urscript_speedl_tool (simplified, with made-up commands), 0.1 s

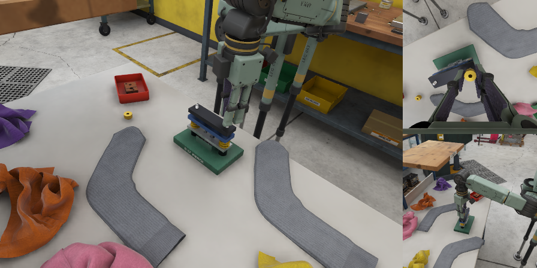R 86 333 457, 0 100 0, 41 0 -91, 22. Base. Camera 480, 5 66 75, 100 -7 0

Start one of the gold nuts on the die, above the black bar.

speedl(in_tool([-0.001, -0.001, 0.014, 0.00, 0.01, -0.06]), a=5)
rq_move(217)
set_base([0.000, 0.000, 0.00])
